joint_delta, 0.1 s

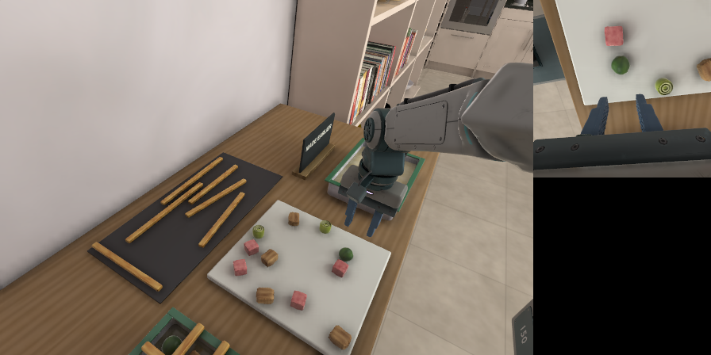R joints -38 47 -70 116 54 58 36, 490 -103 75, 0 -1 -100, 100 -9 0, 38. Torso joints 545. Base. Camera 458 387 537, 37 -70 -62, -87 -49 4

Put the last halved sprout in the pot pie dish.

R461509511508517490532500 B500500500
